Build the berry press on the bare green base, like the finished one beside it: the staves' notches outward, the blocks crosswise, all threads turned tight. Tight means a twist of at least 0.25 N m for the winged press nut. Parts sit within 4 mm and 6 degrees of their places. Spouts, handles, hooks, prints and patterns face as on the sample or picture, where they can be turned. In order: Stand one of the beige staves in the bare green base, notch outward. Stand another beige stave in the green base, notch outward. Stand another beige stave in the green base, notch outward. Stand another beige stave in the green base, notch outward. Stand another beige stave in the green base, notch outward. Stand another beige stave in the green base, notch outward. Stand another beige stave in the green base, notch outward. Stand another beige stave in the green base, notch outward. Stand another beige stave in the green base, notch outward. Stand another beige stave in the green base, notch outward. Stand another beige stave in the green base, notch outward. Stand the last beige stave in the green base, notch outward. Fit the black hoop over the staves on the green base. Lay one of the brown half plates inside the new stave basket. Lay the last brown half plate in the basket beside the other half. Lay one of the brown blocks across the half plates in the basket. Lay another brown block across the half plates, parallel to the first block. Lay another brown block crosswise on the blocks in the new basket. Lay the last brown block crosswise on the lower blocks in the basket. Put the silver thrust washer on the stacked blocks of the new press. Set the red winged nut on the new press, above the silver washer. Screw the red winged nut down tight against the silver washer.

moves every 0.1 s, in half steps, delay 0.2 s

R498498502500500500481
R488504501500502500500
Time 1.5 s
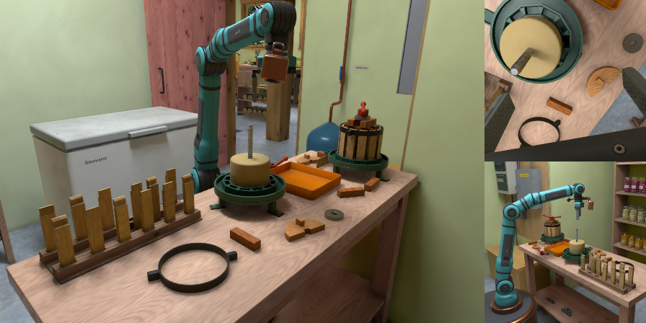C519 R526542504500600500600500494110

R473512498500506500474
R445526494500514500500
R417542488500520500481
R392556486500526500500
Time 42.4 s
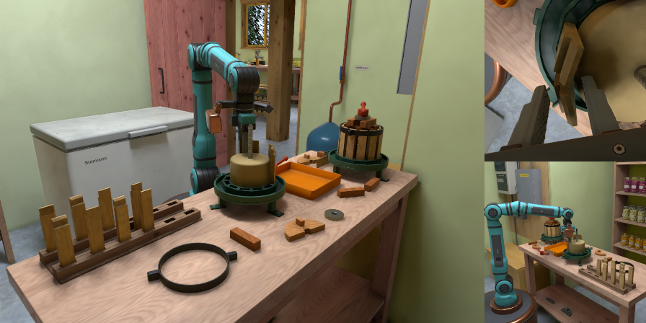C519 R502587524499600501529501404034

R493430495
R476424483500496500500
R450426462500490500500
R424440437500482500500
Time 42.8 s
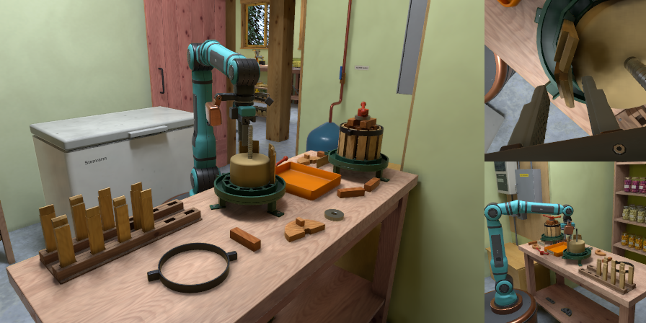C519 R501577523499600501530501405034

R402462420500476500500
R391484410500474500500
R384502405500472500500
R382514404500472500500
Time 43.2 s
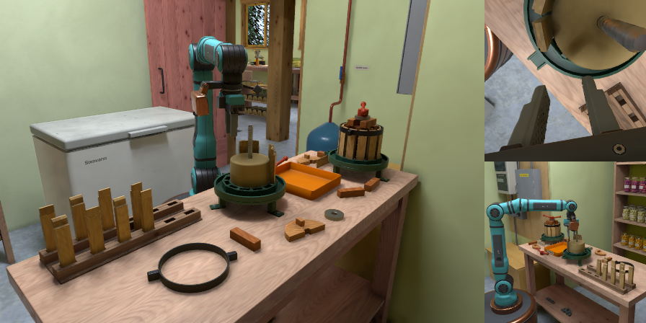C519 R490570513499600501539501408034

R382524404498472500500
R384528404498472500500
R384528405498472500500
R384528405498472500500
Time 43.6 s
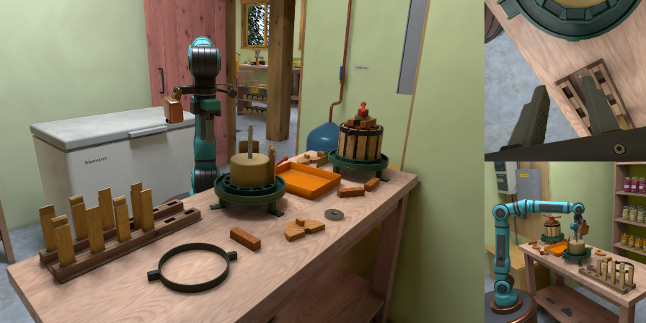C519 R469573496499600501554501416034

R384528404498472500500
R384526404498472500500
R384526404498472500500
R386532407500472500500
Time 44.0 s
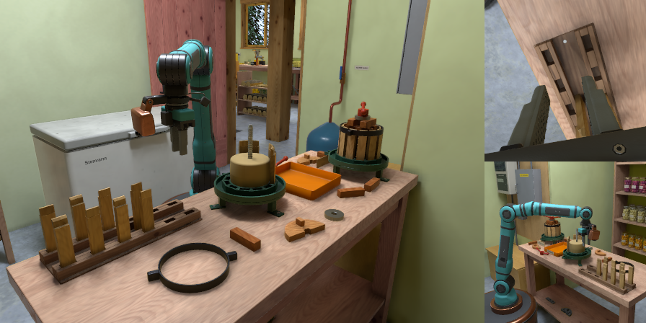C519 R451578480500600500567500426034

R394538413500474500500
R412542428500478500500
R435538447498486500500
R460528468
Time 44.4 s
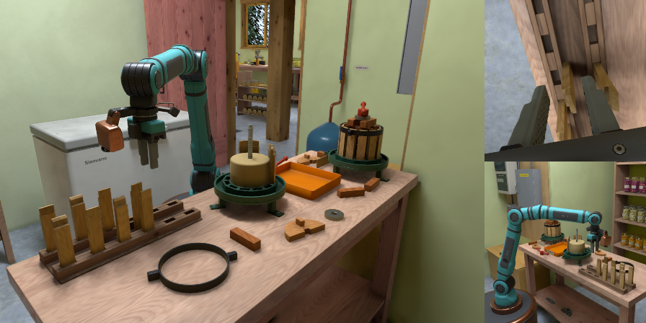C519 R433584466500600501577500436034

R480514486
hold
hold
hold
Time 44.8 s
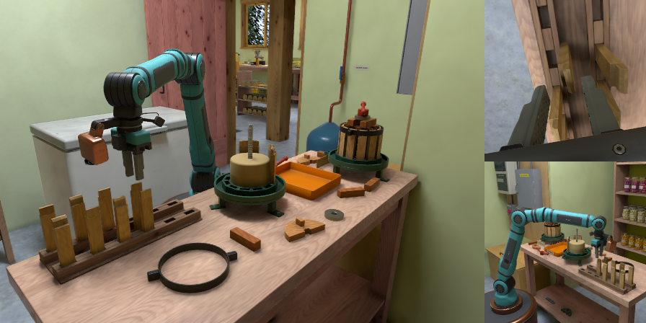C519 R428587461500600500579500439034

hold
hold
R502498502
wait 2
R502510502
R504526501
R504548501
R502562502
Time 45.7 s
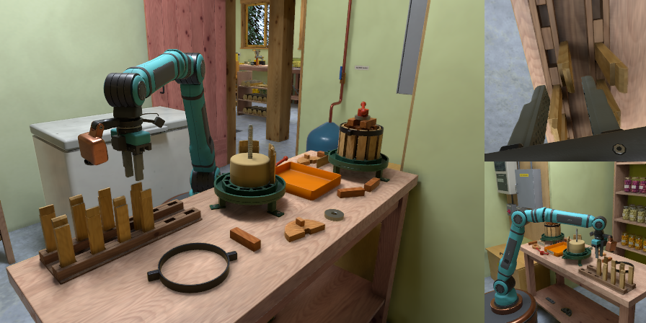C519 R428588461500600500579500439034

R500558502
R501544504
R500524502
hold
